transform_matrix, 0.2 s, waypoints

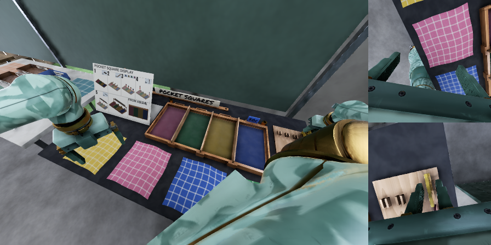R 75 -829 862, 18 -28 -94, -82 -57 0, 24. L 440 52 1032, 0 0 -100, 0 -100 0, 110. Base. Head -35 48. Camera 125 -46 1386, 55 -38 -74, -58 -82 0
right matrix: 0.535 -0.825 0.183 0.075 -0.778 -0.565 -0.275 -0.829 0.330 0.005 -0.944 0.862; gripper: 0.024
left matrix: 1.000 0.001 0.000 0.440 0.001 -1.000 0.000 0.052 0.000 0.000 -1.000 1.032; gripper: 0.110
base: 0.000 0.000 0.000
head: -0.613 0.839

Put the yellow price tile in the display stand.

right matrix: 0.534 -0.825 0.182 0.076 -0.778 -0.564 -0.276 -0.830 0.331 0.006 -0.944 0.853
